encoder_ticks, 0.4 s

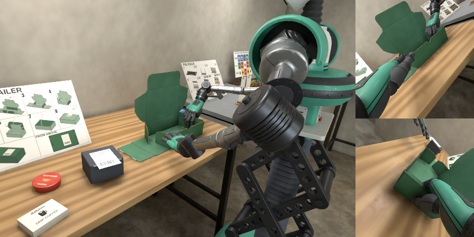R joints 33 24 -33 71 -105 75 103, 480 -112 808, 1 7 -100, -1 100 7, 2, tips 18 58 121, 21 76 125, 4 75 125, -13 74 121, -28 74 109. L joints -44 69 -3 120 -12 3 63, 317 238 828, 25 -30 -92, -79 48 -37, 29, tips 55 -104 74, 26 -143 97, 4 -153 102, -18 -145 98, -39 -123 85. Torso joints 333. Base. Camera -142 920 1308, 54 -76 -36, -80 -60 6
2421,2321,1673,2856,848,2906,3215,2,18,58,121,21,76,125,4,75,125,-13,74,121,-28,74,109,1544,2831,2014,3413,1914,2084,2768,29,55,-104,74,26,-143,97,4,-153,102,-18,-145,98,-39,-123,85,333,0,0,2048

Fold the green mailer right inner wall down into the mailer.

2421,2316,1668,2837,840,2898,3210,0,21,90,99,21,55,120,4,65,121,-12,69,120,-27,73,109,1388,2751,2171,3377,2083,2131,2549,30,55,-104,74,27,-143,98,4,-153,102,-18,-145,98,-39,-123,85,333,0,0,2048
